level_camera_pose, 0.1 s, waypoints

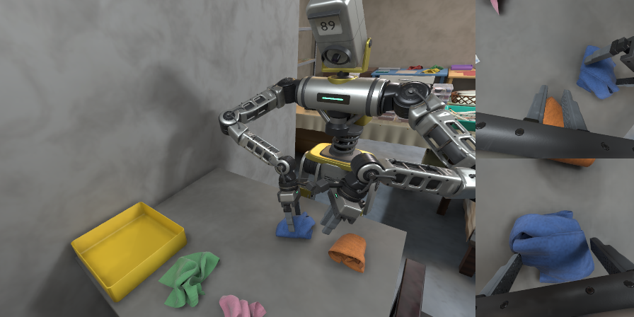R 159 604 648, 12 93 -34, -41 -27 -87, 110. L 215 501 508, -37 93 5, 15 0 99, 24. Base. Camera 637, -4 45 89, 100 8 0
R540651412512593466459473413110 L554625377463593505515500599024 B500500500

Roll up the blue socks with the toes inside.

R539653411518596479458488410110
